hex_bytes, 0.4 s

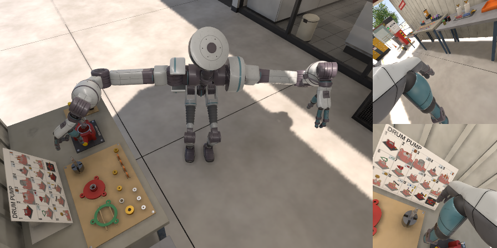R -634 1044 767, -4 100 -3, -92 -4 -38, 66, tips 22 0 154, 22 120 155, 9 54 93. L 706 971 909, 0 100 0, -2 0 100, 119, tips 21 14 152, 30 -130 154, 6 -130 154. Base. Camera 1230, 0 75 66, 100 0 0

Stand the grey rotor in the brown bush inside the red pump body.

87583280F800800800A038028A2801800756802800800800800800800800800800000800800800800800800800800800800800800
